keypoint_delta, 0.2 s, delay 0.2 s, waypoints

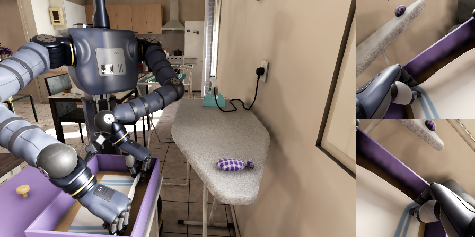R -147 426 389, 0 100 -1, 100 0 -8, 0, tips 16 39 125, 16 53 126, 7 45 63, -10 43 56, -22 41 51. L -129 426 592, 0 100 -7, -100 0 8, 0, tips 13 -38 125, 17 -52 126, 7 -45 62, -10 -43 56, -22 -42 51. Base. Camera 1192, 0 33 94, 100 0 0

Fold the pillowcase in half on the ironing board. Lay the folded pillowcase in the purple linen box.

R499497501486500502512500499t499484499i498520500m500498509r500499507l500499505 L499497500485500501511500499t501516500i498481500m500501511r500501506l501502507 B500500499
